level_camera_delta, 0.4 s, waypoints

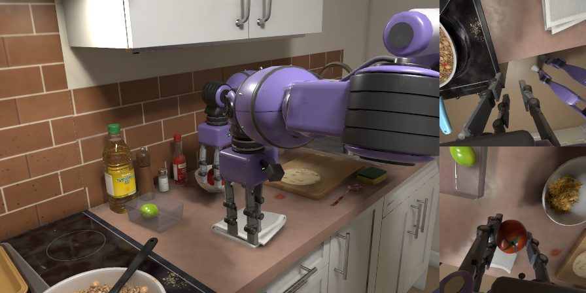R -21 441 1092, -3 100 2, 62 0 79, 55. L 46 396 706, 0 100 0, 71 0 70, 30. Camera 562, -1 30 95, 100 4 0

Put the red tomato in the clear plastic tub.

R347504443502500501498 L500500500500500500500
